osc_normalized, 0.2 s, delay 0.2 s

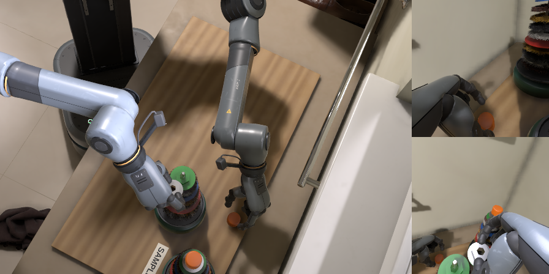R 718 35 304, -8 39 -92, 99 9 -5, 13, tips 17 25 108, 25 64 110, 6 45 63, -14 42 57. L 749 197 60, 9 -40 -91, -94 -34 6, 29, tips 17 -15 124, 26 -78 125, 6 -44 75, -13 -40 67. Base. Camera 1055 -70 1463, -35 16 -92, 28 96 7

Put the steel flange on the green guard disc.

[-0.002, 0.006, 0.004, 0.000, 0.000, 0.000, 1.00, 0.000, 0.000, 0.000, 0.000, 0.000, 0.000, 0.000, 0.000, 0.000, 0.000, 0.000, 0.000, 0.000, 0.000, 0.000, 0.000, 0.000, 0.000, 0.39, 0.000, 0.000, 0.000, 0.000, 0.000, 0.000, 0.000, 0.000, 0.000, 0.000, 0.000, 0.000, 0.000, 0.000, 0.000]
